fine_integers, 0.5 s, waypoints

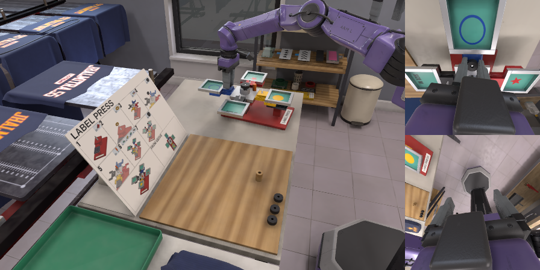R 359 11 389, 0 0 -100, 0 -100 0, 94. L 626 473 119, 0 0 -100, 59 -81 0, 25. Base. Camera -416 963 693, 76 -27 -59, -35 -93 -4
35901,1147,38932,-31408,0,27,9400,62635,47327,11852,-29844,-9718,-36,2457,0,0,0

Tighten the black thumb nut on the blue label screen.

35849,1132,38939,-31407,-2,21,9400,62530,47317,11929,-29572,10533,-64,35,-21,-1,-1
